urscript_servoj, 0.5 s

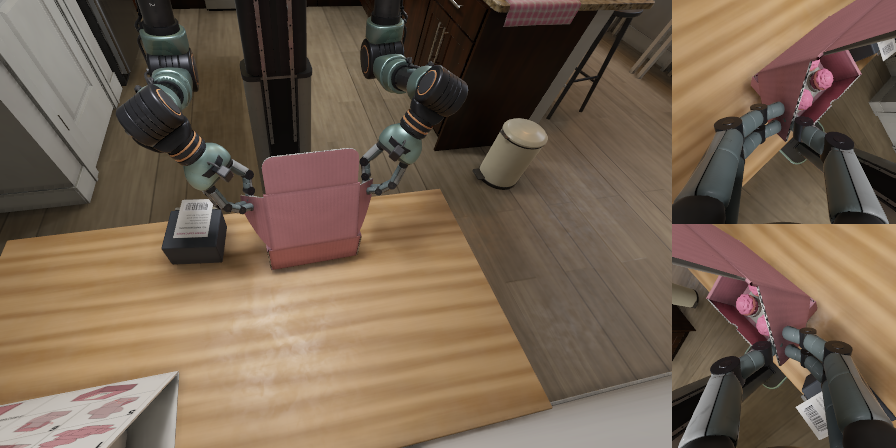R joints -4 2 117 32 -104 61, 405 -135 968, 10 47 -87, 66 -69 -30, 0, tips 0 -10 145, 12 6 146, -12 8 146. L joints -3 3 116 32 -104 59, 408 135 968, 9 -48 -87, -67 -67 30, 0, tips 0 8 146, 12 -8 146, -12 -10 146. Torso joints 851. Base. Camera 868 -95 1506, -56 19 -81, 24 97 6
servoj([-0.0712, 0.0401, 2.0428, 0.5507, -1.8107, 1.0588]) # right
rq_move(255) # right
set_thumb([0.000, -0.010, 0.145]) # right
set_index([0.012, 0.006, 0.146]) # right
set_middle([-0.012, 0.008, 0.146]) # right
servoj([-0.0520, 0.0462, 2.0207, 0.5656, -1.8186, 1.0378]) # left
rq_move(255) # left
set_thumb([0.000, 0.008, 0.146]) # left
set_index([0.012, -0.008, 0.146]) # left
set_middle([-0.012, -0.010, 0.146]) # left
set_torso([0.851])
set_base([0.000, 0.000, 0.0000])

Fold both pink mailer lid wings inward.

servoj([-0.0369, -0.0081, 2.0143, 0.5283, -1.8701, 1.3588]) # right
set_thumb([0.000, 0.014, 0.131]) # right
set_index([0.012, -0.013, 0.136]) # right
set_middle([-0.012, -0.013, 0.136]) # right
servoj([-0.0191, -0.0033, 1.9922, 0.5413, -1.8728, 1.3406]) # left
set_thumb([0.000, -0.018, 0.130]) # left
set_index([0.012, 0.011, 0.137]) # left
set_middle([-0.012, 0.010, 0.137]) # left
set_base([0.000, 0.000, -0.0001])
